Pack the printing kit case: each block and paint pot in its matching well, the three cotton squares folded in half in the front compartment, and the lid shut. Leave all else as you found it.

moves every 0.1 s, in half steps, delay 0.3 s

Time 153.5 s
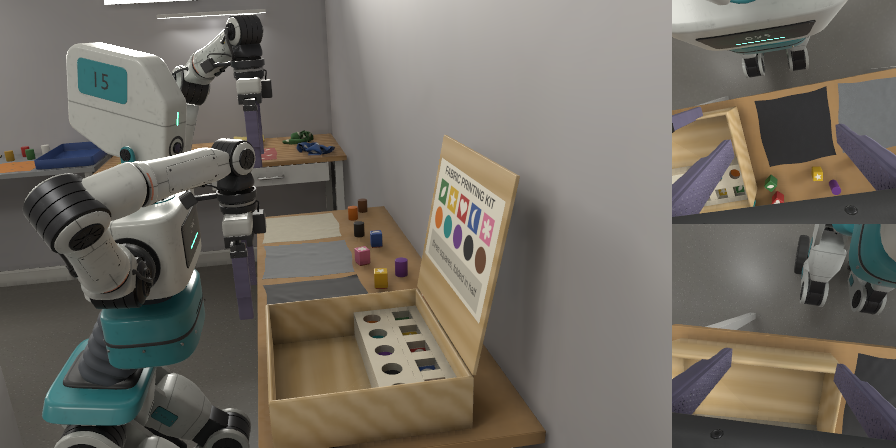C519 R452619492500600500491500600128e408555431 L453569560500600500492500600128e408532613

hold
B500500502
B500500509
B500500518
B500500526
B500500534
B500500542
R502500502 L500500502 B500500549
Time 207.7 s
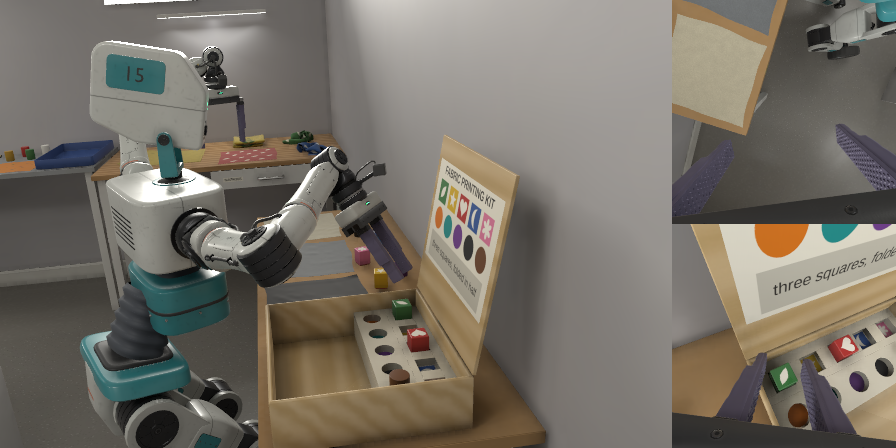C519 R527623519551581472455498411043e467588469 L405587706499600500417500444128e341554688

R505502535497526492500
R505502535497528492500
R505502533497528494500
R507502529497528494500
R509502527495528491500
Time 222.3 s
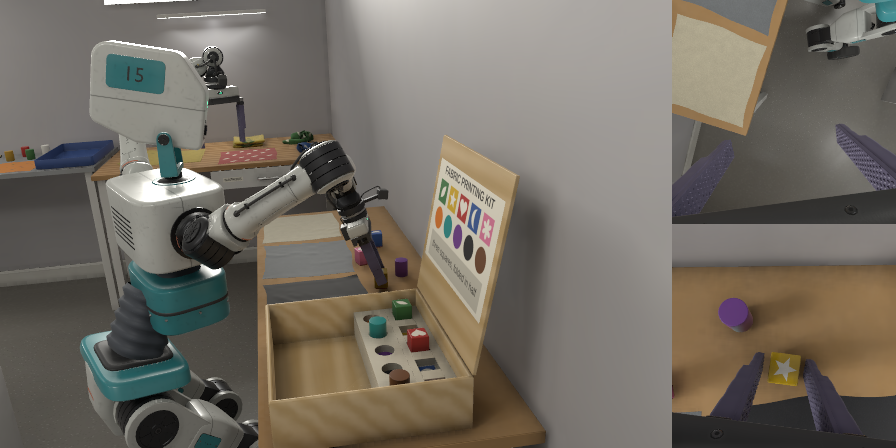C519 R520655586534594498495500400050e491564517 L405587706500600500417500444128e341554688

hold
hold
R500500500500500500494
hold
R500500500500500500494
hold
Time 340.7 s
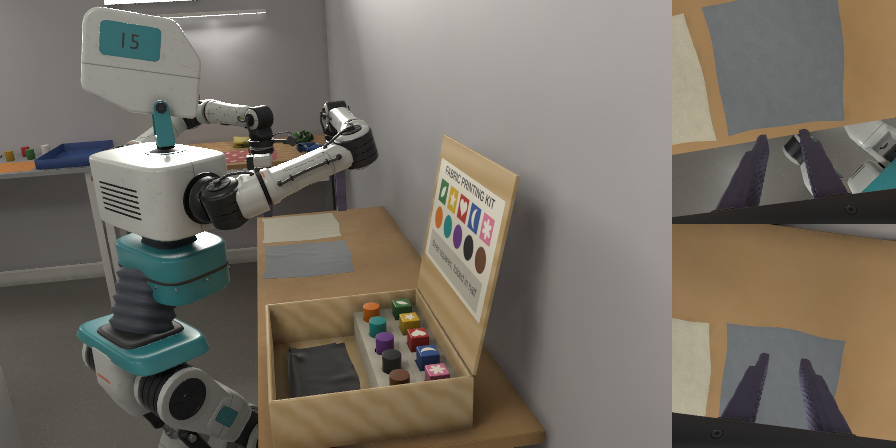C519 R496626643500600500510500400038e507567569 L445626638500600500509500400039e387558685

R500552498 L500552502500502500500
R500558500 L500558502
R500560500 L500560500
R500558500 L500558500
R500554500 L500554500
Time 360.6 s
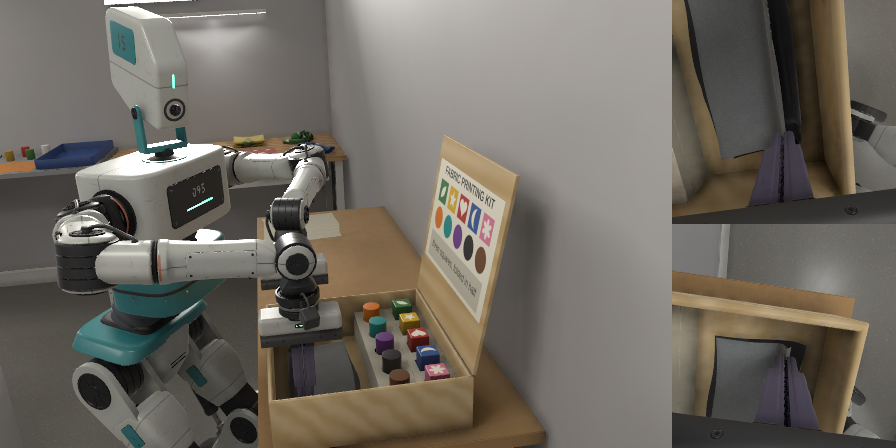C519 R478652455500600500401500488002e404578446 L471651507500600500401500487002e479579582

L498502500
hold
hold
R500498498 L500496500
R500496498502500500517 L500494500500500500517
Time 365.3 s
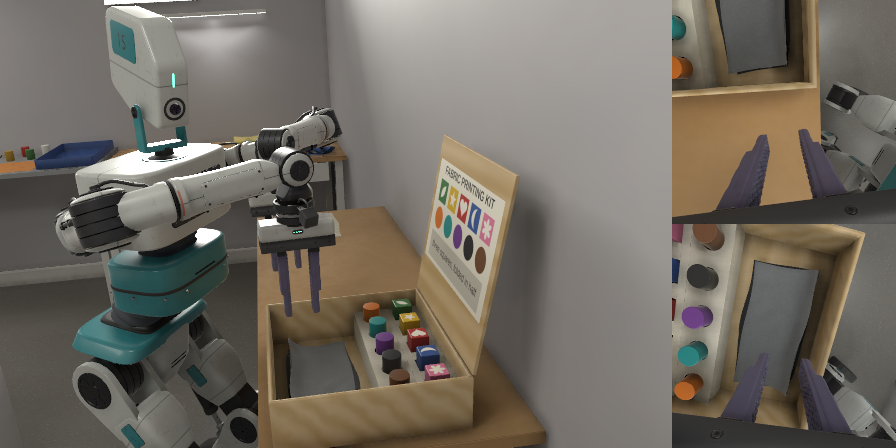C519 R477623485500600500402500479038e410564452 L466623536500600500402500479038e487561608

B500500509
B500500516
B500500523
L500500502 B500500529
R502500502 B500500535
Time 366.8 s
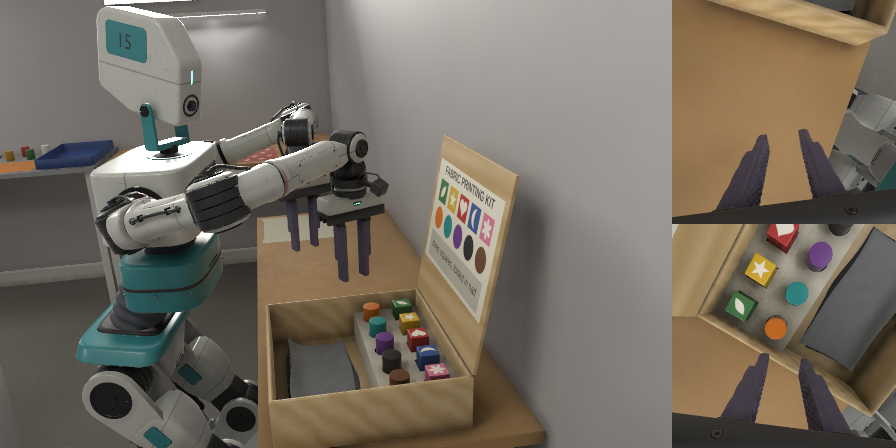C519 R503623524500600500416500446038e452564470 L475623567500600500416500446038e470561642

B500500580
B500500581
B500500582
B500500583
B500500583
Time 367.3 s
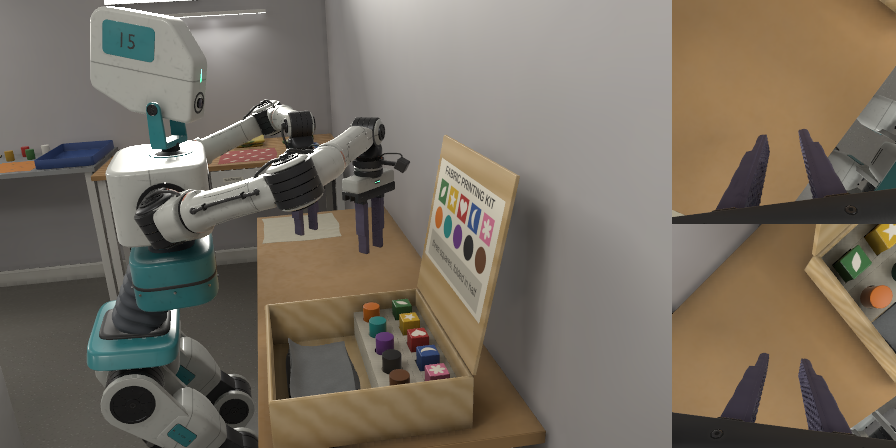C519 R513623562500600500435500424038e480564495 L474623595500600500435500424038e447561665

B500500582
B500500581
B500500580
B500500577
B500500574
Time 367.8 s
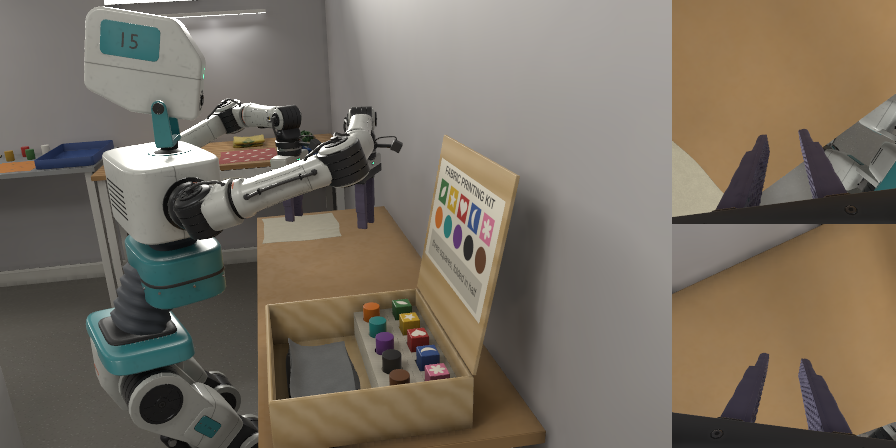C519 R510623607500600499465499406038e504564537 L462623625500600500466500406038e409561682

B500500571
B500500568
B500500564
B500500560
B500500555
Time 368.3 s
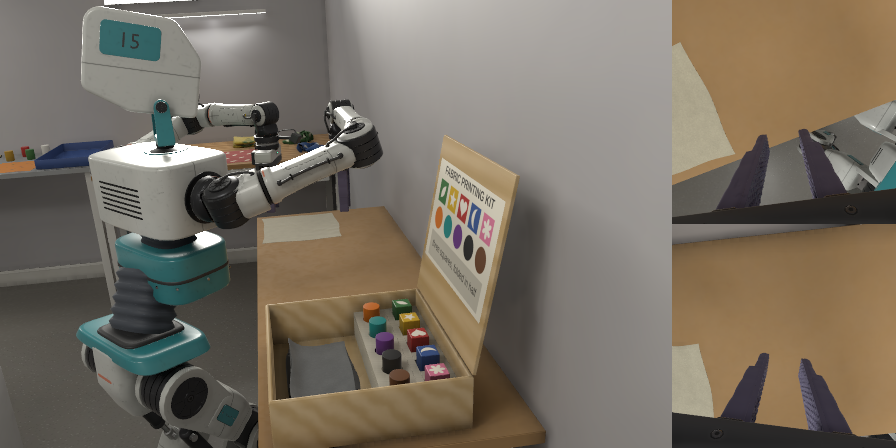C519 R498623640500600499491499400038e509564566 L446623644500600500491500400038e384561685

L500500498 B500500550
B500500544
R502500498 B500500538
B500500532
B500500526
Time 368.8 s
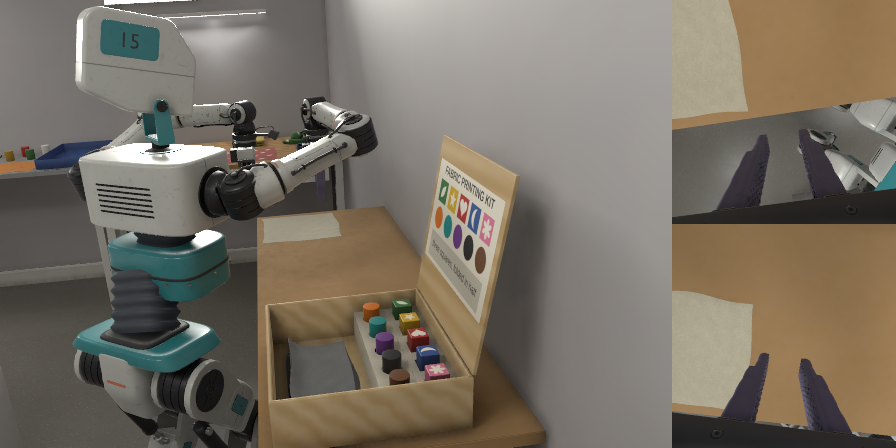C519 R480623664500600500513500401038e508564595 L429623656500600500514500401038e359561683

L502500500 B500500520
B500500514
R502500498 B500500507
hold
hold
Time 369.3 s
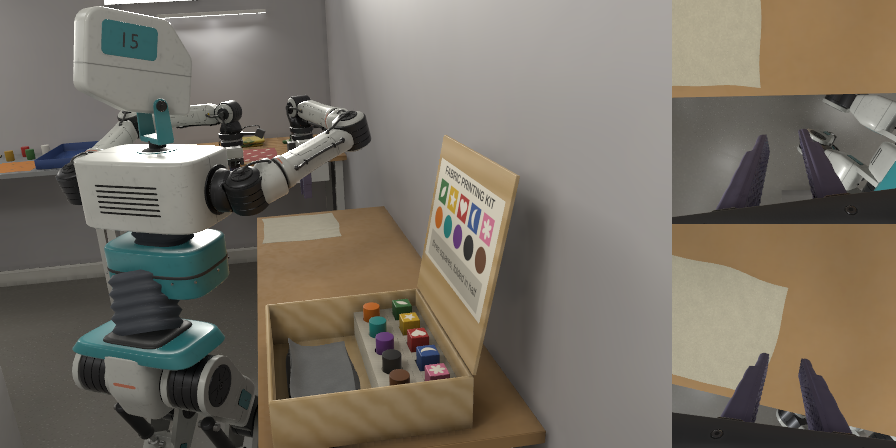C519 R469623675500600500526500403038e505564610 L420623661500600500526500403038e347561679

hold
hold
R505500511500502500500 L505500515500502500500
R512502523 L509502529
R517506532500504500500 L514504540500504500500
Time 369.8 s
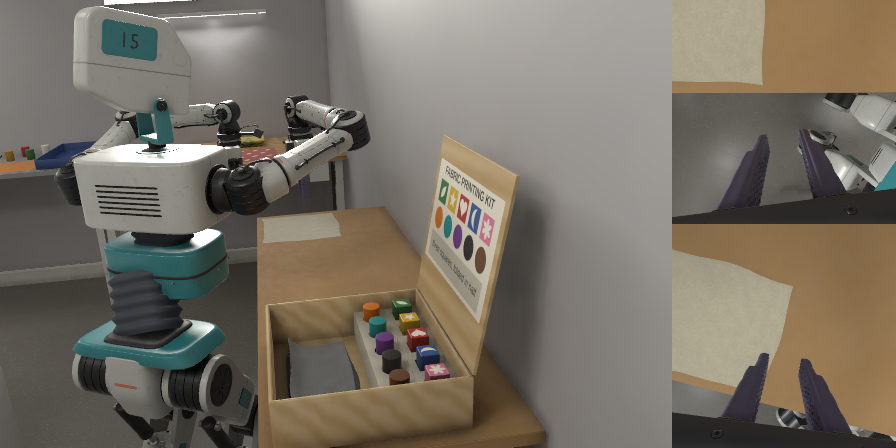C519 R469623675500600500526500403038e505564610 L419623662500600500526500404038e346561679

R518506538500504500500 L516506544500506500500
R520508542500504500500 L519508550500506500500
R521510546500506500500 L522510559500504500500
R525514553500506500500 L524514563500506498500
R529518555502506498500 L523518567502506498500
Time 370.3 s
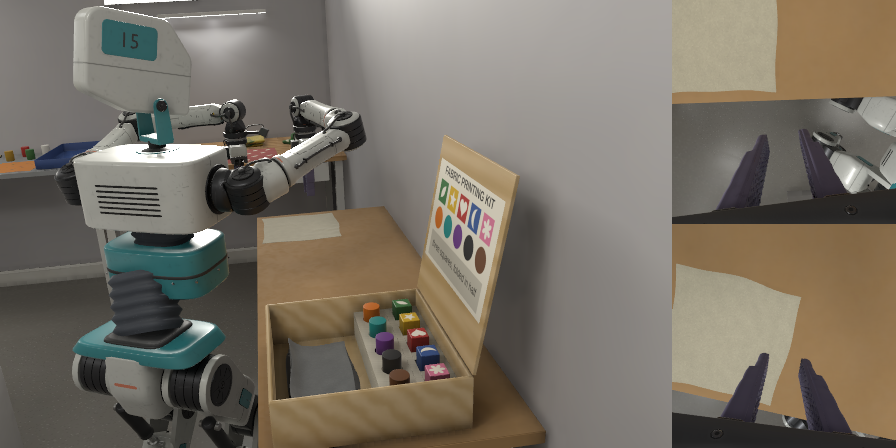C519 R473624683500600499523500403038e503565614 L422624671499600500523500403038e348563679

R528524557502508498500 L523524569502506500500
R526530557502508500500 L525530569502508500500
R525534555502506500500 L525536567502508498500
R525538551500506498500 L522540561502506498500
R522542544 L521542552500504498500
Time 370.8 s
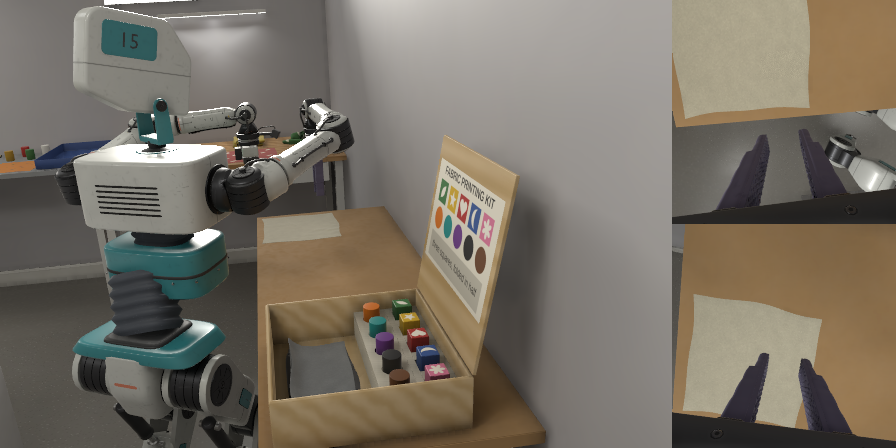C519 R480629698500600499517499401038e496568624 L429629689499600499517500402038e354568679

R518546538502504498500 L517544546500504498500
R515546528 L513544533502504500500
R510544521502502500500 L510544523
R507540515 L506542517
R503538508500502498500 L503540510
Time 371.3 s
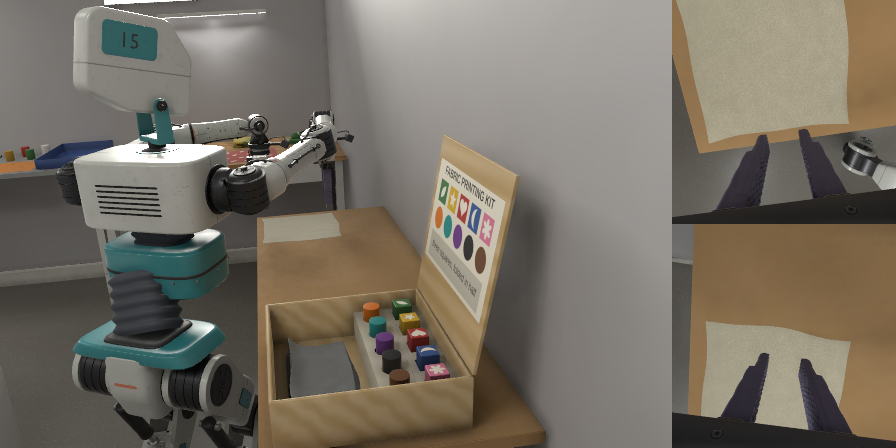C519 R486642710500600499512499401038e482578636 L435642704499600499512499401038e366577676

R502536504 L504536504
R500536500 L502536500
R502536500 L500534500
R500534500 L500534500
R498528500 L500528500
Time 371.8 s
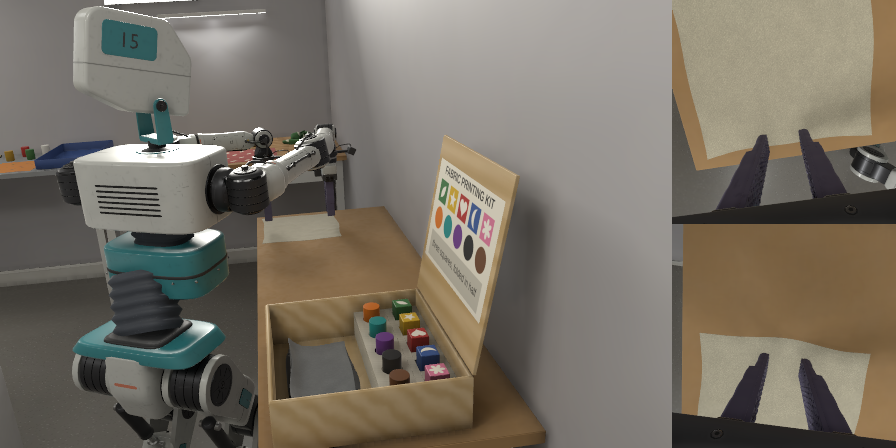C519 R487652712500600499511499401038e479583638 L436652707499600500511500401038e368582675

R500520500 L500522500
R500512500 L500512500
hold
hold
hold
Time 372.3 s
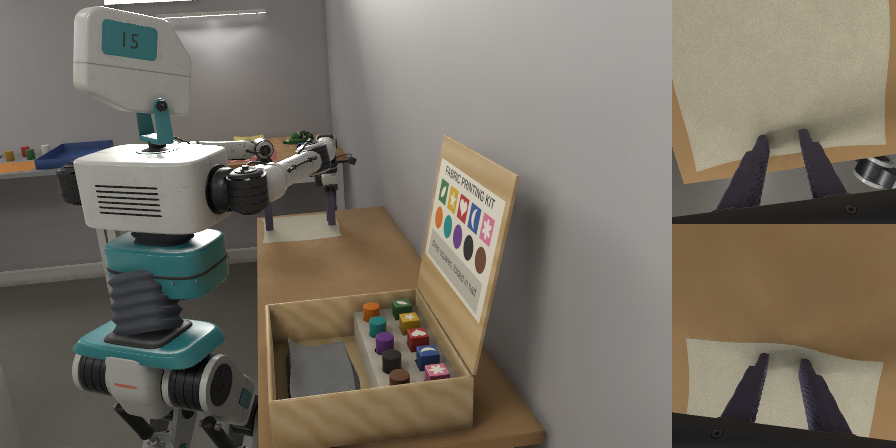C519 R487659712500600500511500401038e479587638 L436660707499600500512500401038e368587675

R500502500 L500502500
R502506500 L500508500
R502508500
R500504500 L500504500
R500504500500500500490 L500506500500502500490
R500506500500500500490 L500506500500502500490
R500506500500500500490 L500508500500500500490
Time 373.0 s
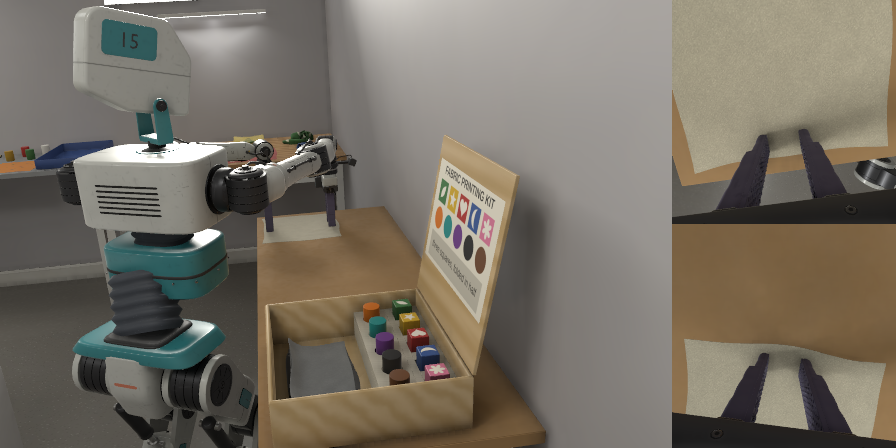C519 R487660712500600500511500401038e479588638 L436660707500600500512500401038e368587675

R500506500500500502490 L500508500500500500490
R500506500500500502490 L500506500498500500490
R500506500498500500490 L500506500498500500490
R500506500498500500490 L500506500500500500490
R500508500500500500490 L500508500500500500490
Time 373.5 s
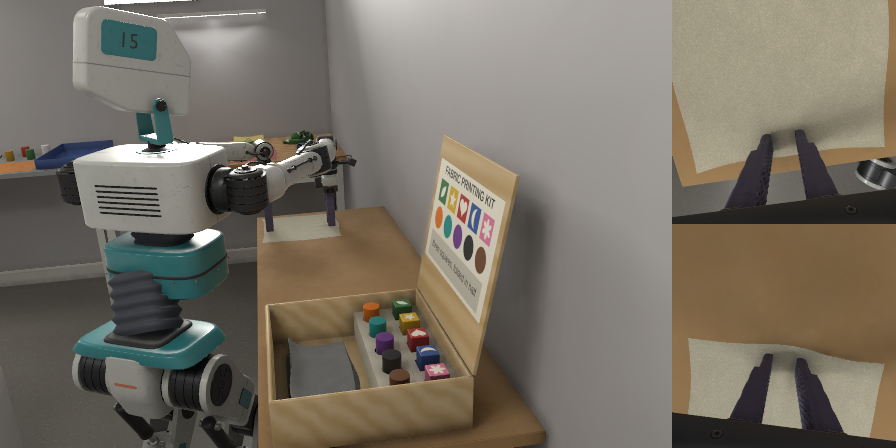C519 R487660712500600501511501401029e480588638 L436660707500600500511500401028e368587675

R500508500500500500491 L500508500500500500490
R500508500500500500490 L500508502500500500495
L500506502500500500495
R502508500498500500495 L498508502
R502508500498500500495
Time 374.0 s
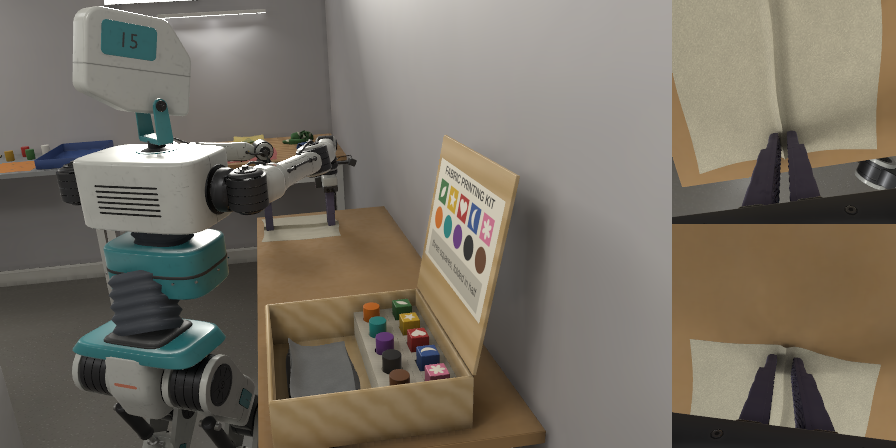C519 R487660712500600500511500401015e480588638 L436660706500600500511500401002e368587676

hold
hold
hold
R500506500
hold
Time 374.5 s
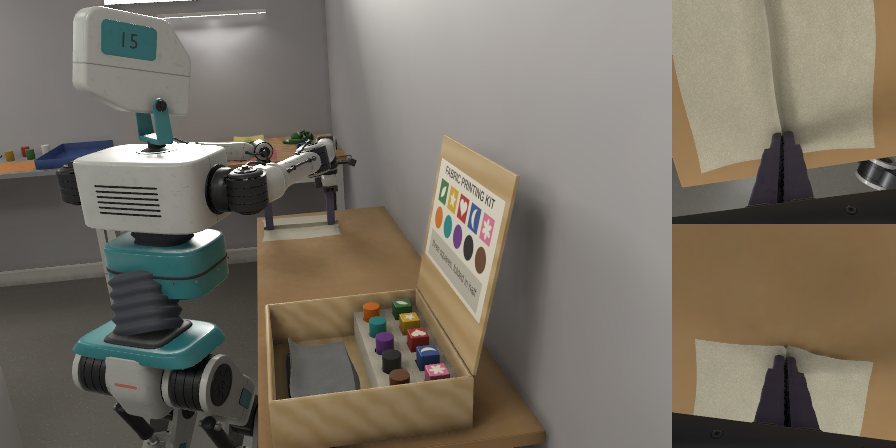C519 R487660712500600500511500401002e479588638 L436660706500600501511501401002e367587676

R500508500
L498506502
hold
L498508502
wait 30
R500498500 L498498502
R500488500 L498488502
R502474500 L500474502
R500464500 L500464500
R500460500 L500460500
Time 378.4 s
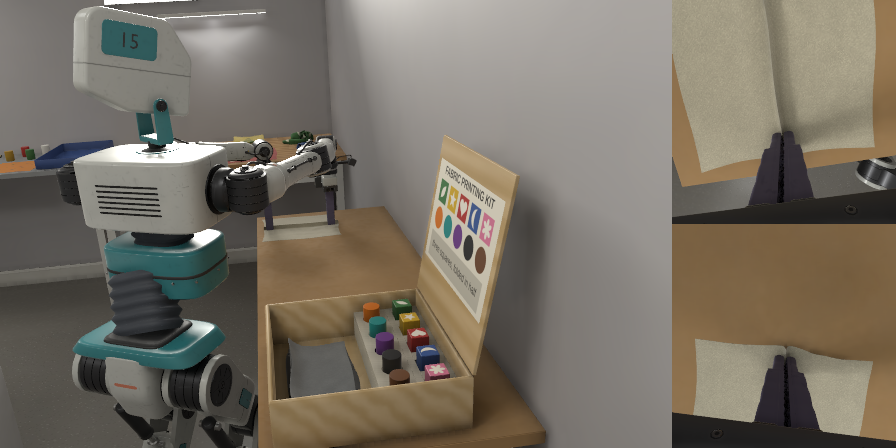C519 R487659712500600500511500401002e480587638 L436659707500600500511500401002e367587676

R500454500 L498456500
R500448500 L500448500
R500444500 L500442500
R500442496 L498440496
R499438494 L497438494
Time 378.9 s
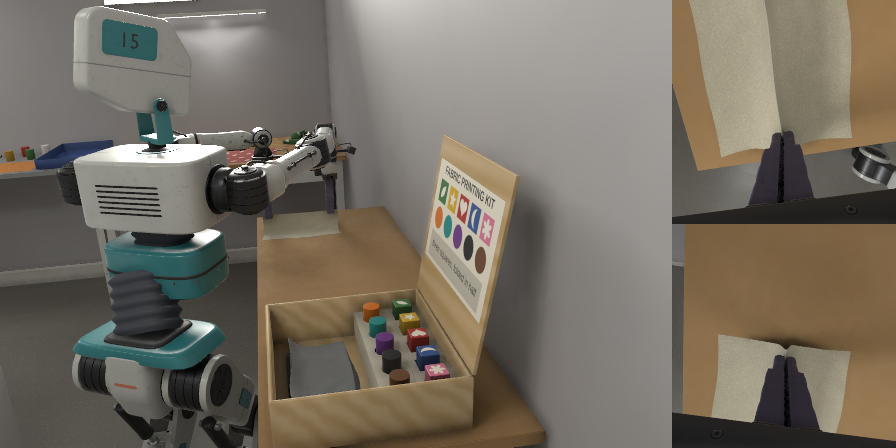C519 R487647713500600500511500401002e479581638 L436647707500600501511500401002e367581676

R497438490 L497440490498498502500
R497442486 L495442487
R496448481 L494446481
R492452481500498502500 L492452477
R488456475 L487456471500498500500
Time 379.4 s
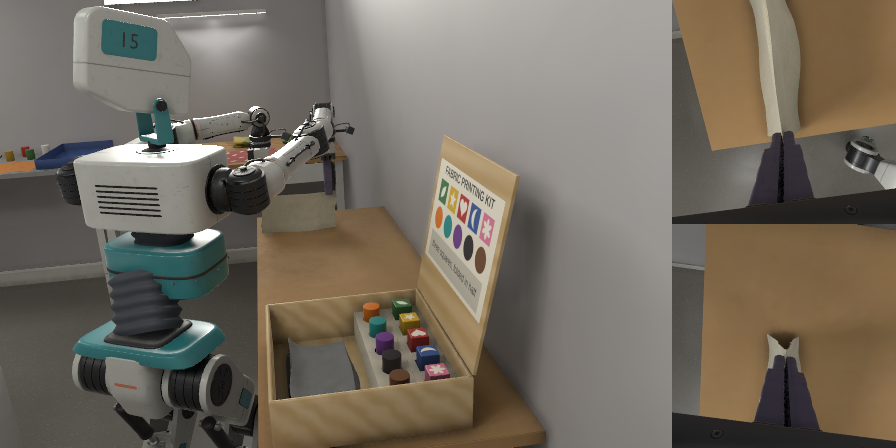C519 R486632711500600500511500401002e479574637 L435632705500600500512500401002e367574674

R485458468500496500500 L484458464
R482460462500496500500 L480462456500496500500
R478464460500496500500 L479464450500494500500
R478466458498494500500 L479466446498494502500
R478468456498494500500 L479468446498494502500
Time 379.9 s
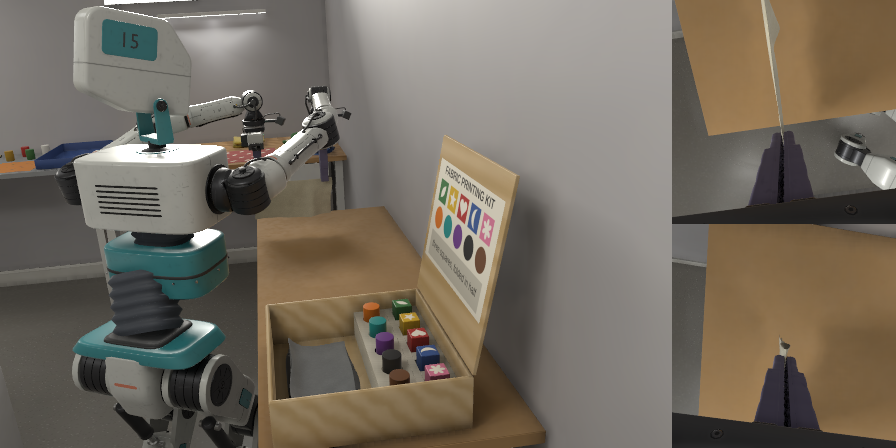C519 R483618703500600500514500401002e488565629 L431618696500600501514501401002e360565675

R480472456500494502500 L479470446498494500500
R482474456500494502500 L481472446498494500500
R482476456498494500500 L483476448498494502500
R484478458498494500500 L485478448500494502500
R486482460 L487482450500494502500
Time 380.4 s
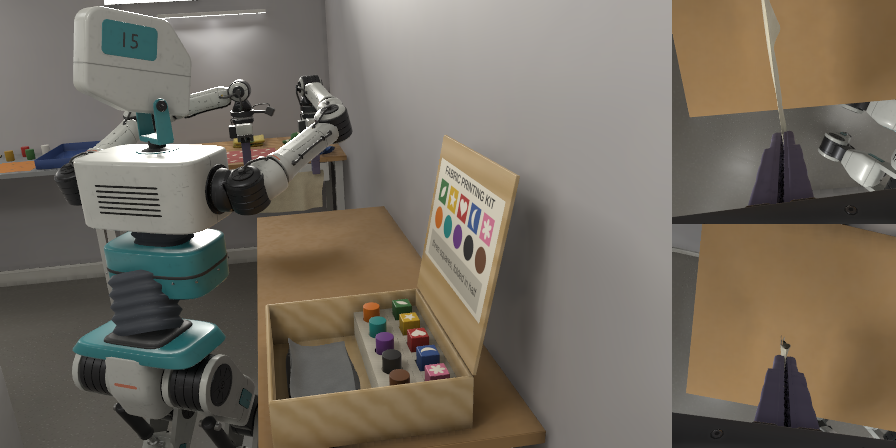C519 R477610692500600501519501402002e495561622 L426610682501600500519500402002e353560676

R488486465500496502500 L489486455
R489490469500494502500 L490488461498496500500
R491492473498496500500 L493490467498496500500
R494492477498498500500 L495492471
R496494483500498500500 L494496477500498502500
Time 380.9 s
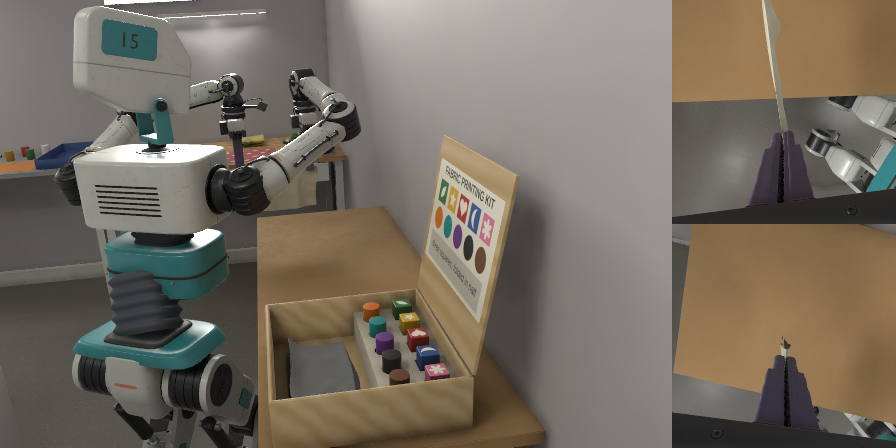C519 R473605681500600501524501403002e500559614 L423605669500600500523500403002e350555675

R497498490500498500500 L497498488
hold
L500500500498500500500
hold
hold
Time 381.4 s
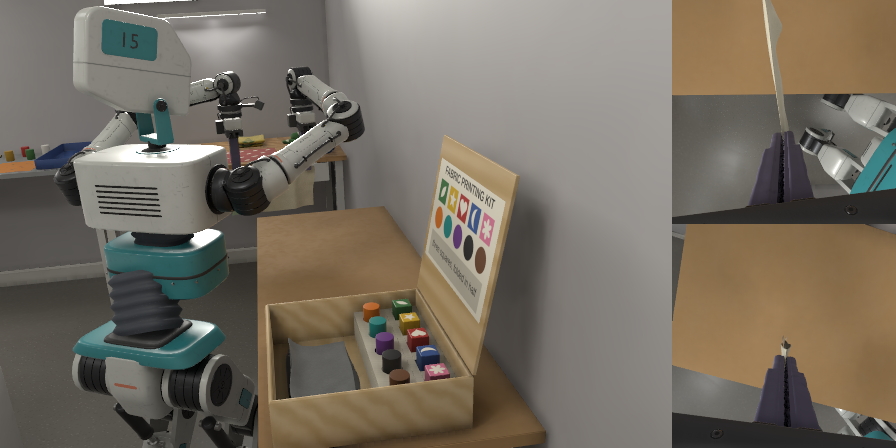C519 R472603676500600500526500403002e502558611 L421603663500600500526500403002e349554675

hold
hold
B500500498
B500500493
B500500486
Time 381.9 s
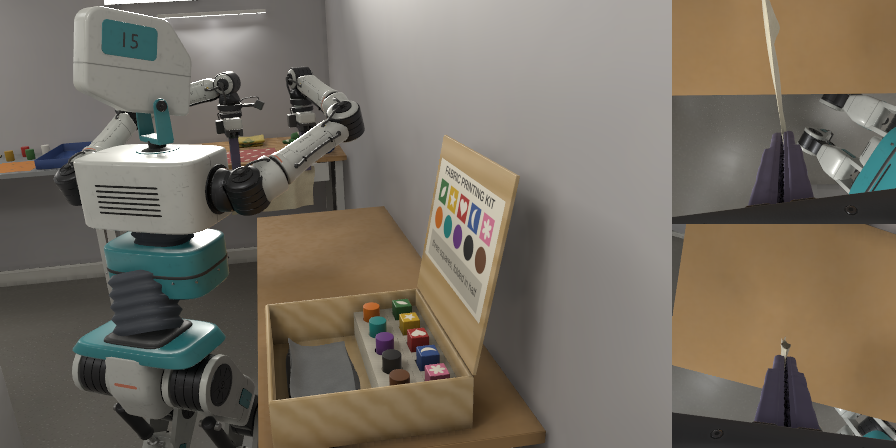C519 R472603676500600500526500403002e502558611 L422603663500600500526500403002e349554675

B500500479
R502500498 B500500473
B500500467
B500500461
L500500498 B500500456
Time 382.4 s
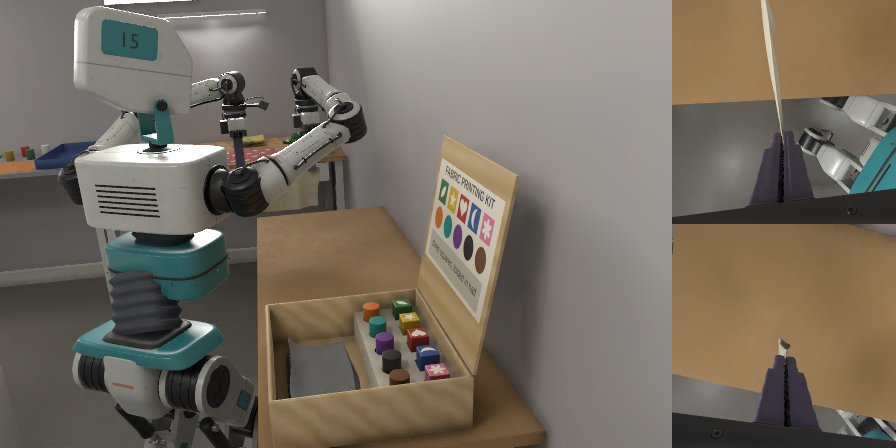C519 R478603670500600500520500402002e504558603 L427603661500600499520500402002e356554677

B500500450
B500500445
R502500498 B500500440
B500500436
B500500432
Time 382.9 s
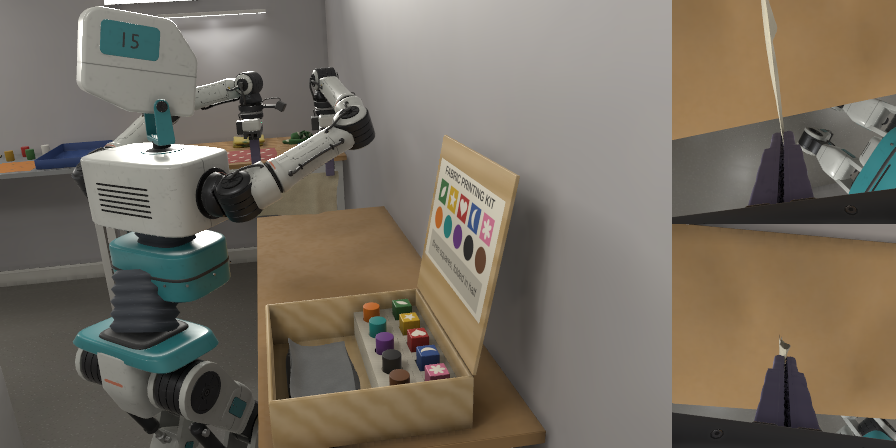C519 R493603652500600500502500400002e507558581 L441603651500600500502500400002e374554680

L500500500 B500500428
B500500425
B500500423
B500500421
B500500419
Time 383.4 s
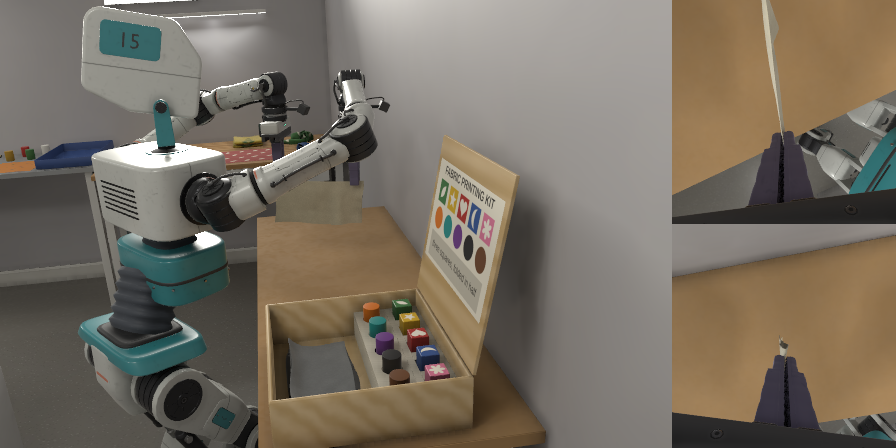C519 R508603623500600500478500402002e505558555 L457603635500600500478500402002e396554679

B500500418
B500500417
B500500417
B500500418
B500500419
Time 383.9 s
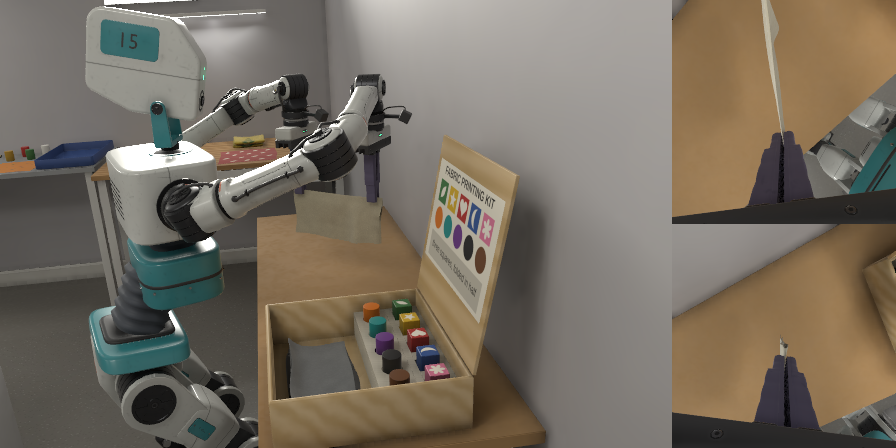C519 R516603582500600500449500414002e493558519 L472603609499600500449500414002e427554670

B500500420
B500500422
B500500424
B500500427
B500500431
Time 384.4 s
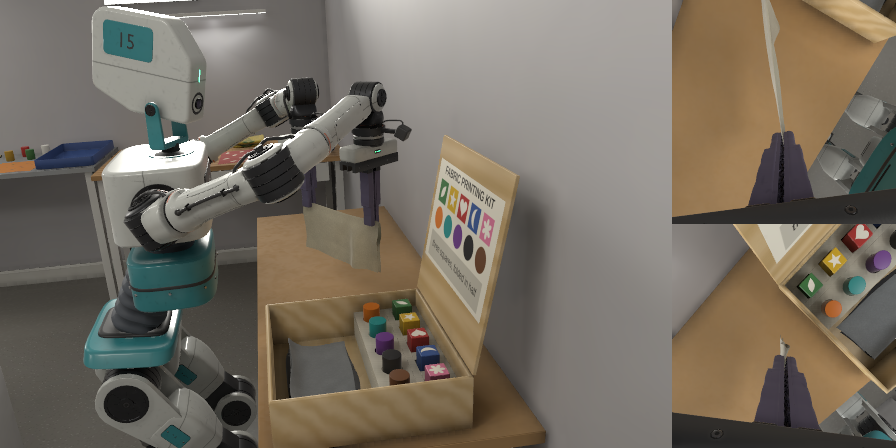C519 R512603541500600500425500434002e469558487 L478603580499600500425500434002e454554652

B500500435
B500500440
B500500444
B500500449
B500500454
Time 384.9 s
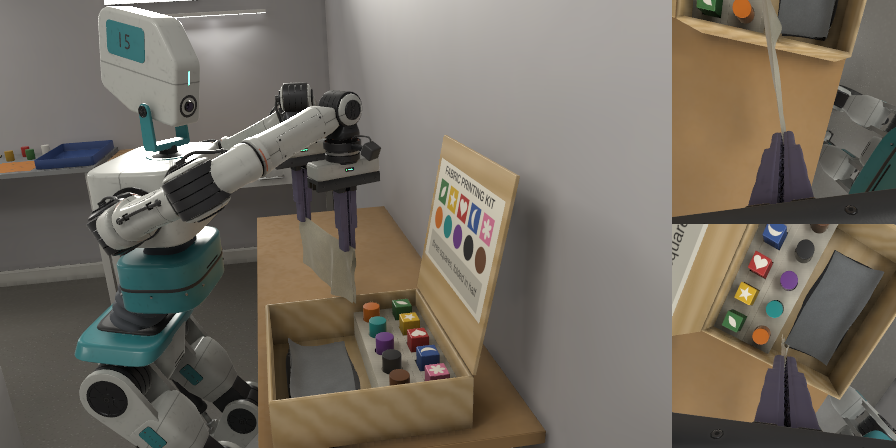C519 R497603507500600501410500457002e442558467 L475603555499600500410500457002e472554630

B500500460
R502500500 B500500466
B500500472
B500500478
L500500502 B500500484
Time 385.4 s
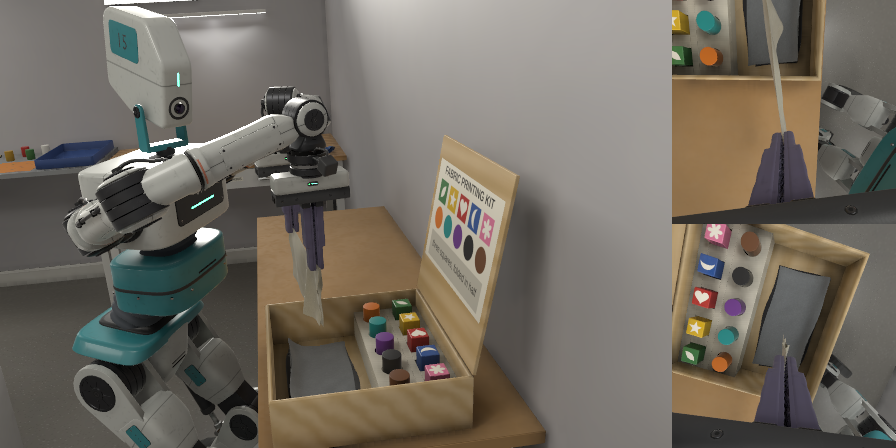C519 R483603488500600501404500473002e420558458 L470603538500600500404500473002e481554612

R502500502 B500500491
L502500502
hold
hold
hold
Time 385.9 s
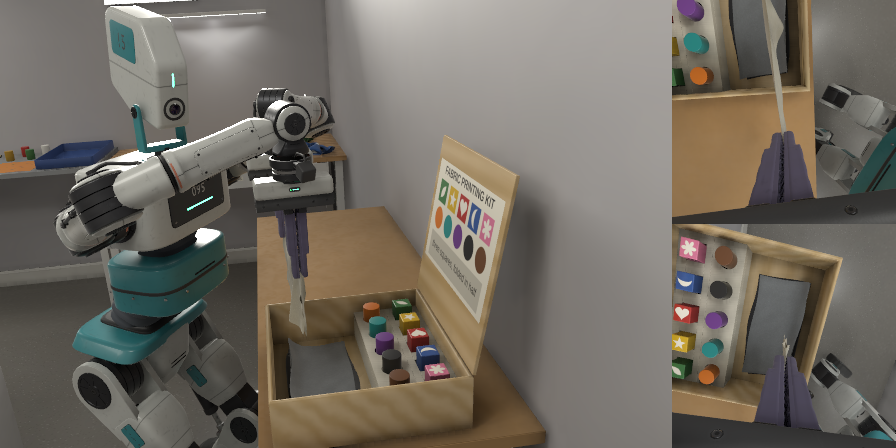C519 R478603482500600500402500480002e411558455 L467603533500600500402500480002e483554604

R500500500
hold
hold
R502500496 L504500496
R509500491500502500500e502494504 L511500491500502500500
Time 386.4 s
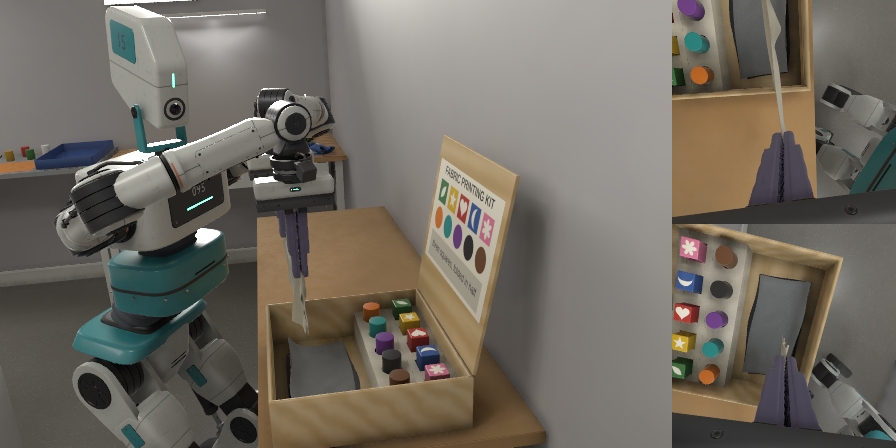C519 R478603482500600500402500480002e411558456 L467603533500600500402500480002e483554605

R514500485e501486508 L518500486
R516498480500502500500e503488508 L522500482500502500500
R521498474500504500500e507496507 L525500476500504500500
R523500468498504500500 L529500471500504500500
R522502462498504500500 L530500465500504500500
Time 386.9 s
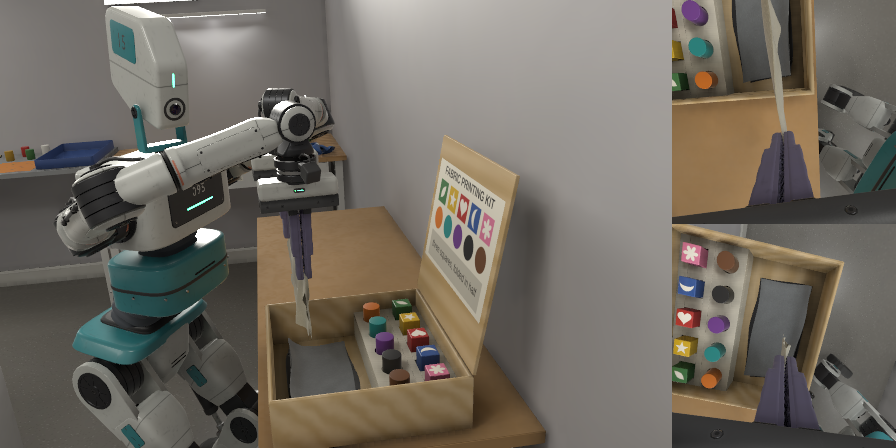C519 R480603480500600500402500481002e411557456 L470603531499600500402499481002e483554603

R518500458500506498500 L526500460500504498500
R515502455 L522502458498504498500
R512504457498504500500 L518504460498504500500
R510506463 L514506465500504500500
R507506469498502500500 L509508469
